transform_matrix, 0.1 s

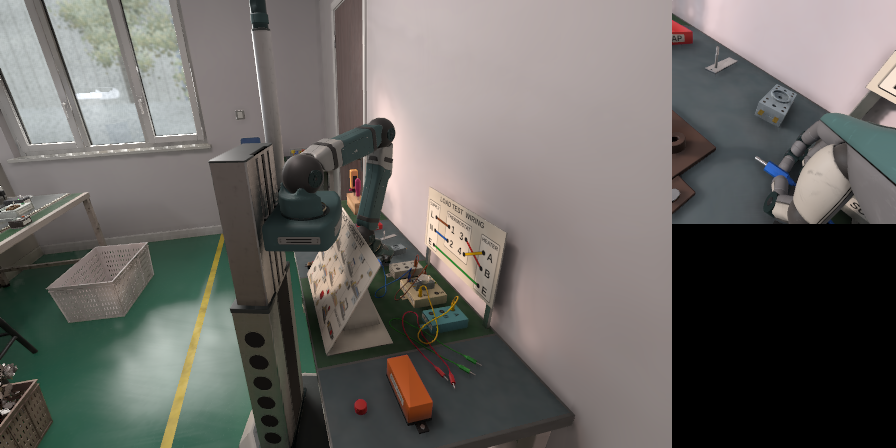R 291 313 795, -14 28 -95, 89 45 0, 1, tips 18 33 106, 19 54 108, 6 45 63. Base. Camera 234 -839 1491, -10 91 -40, 100 9 -4
matrix: -0.424 0.894 -0.143 0.291 0.849 0.448 0.279 0.313 0.314 -0.003 -0.949 0.795; gripper: 0.001; thumb: 0.018 0.033 0.106; index: 0.019 0.054 0.108; middle: 0.006 0.045 0.063
base: 0.000 0.000 0.000

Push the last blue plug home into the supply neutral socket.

matrix: -0.353 0.924 -0.146 0.296 0.856 0.382 0.349 0.323 0.378 -0.001 -0.926 0.796; gripper: 0.000; thumb: 0.017 0.034 0.105; index: 0.019 0.051 0.106
